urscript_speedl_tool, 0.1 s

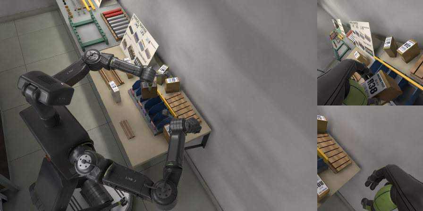R 168 1063 616, 1 100 2, 73 -2 68, 26, tips 15 26 125, 24 67 125, 6 67 125, -10 40 66, -22 39 59. L -40 1052 923, -1 100 1, 15 1 -99, 43, tips 15 -17 124, 23 -75 125, 6 -75 125, -10 -42 56, -22 -42 51. Base. Camera 1326, 1 81 59, 100 -1 0

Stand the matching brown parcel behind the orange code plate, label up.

speedl(in_tool([0.000, 0.000, 0.000, 0.00, 0.00, 0.00]), a=5) # right
rq_move(187) # right
set_thumb([0.000, 0.000, 0.000]) # right
set_index([0.000, 0.000, 0.000]) # right
set_middle([0.000, 0.000, 0.000]) # right
set_ring([0.000, 0.000, 0.000]) # right
set_little([0.000, 0.000, 0.000]) # right
speedl(in_tool([0.018, -0.140, 0.085, 0.02, -0.03, -1.11]), a=5) # left
rq_move(181) # left
set_thumb([0.000, 0.000, 0.000]) # left
set_index([0.000, 0.000, 0.000]) # left
set_middle([0.000, 0.000, 0.000]) # left
set_ring([0.000, 0.000, 0.000]) # left
set_little([0.000, 0.000, 0.000]) # left
set_base([0.000, 0.000, 0.00])
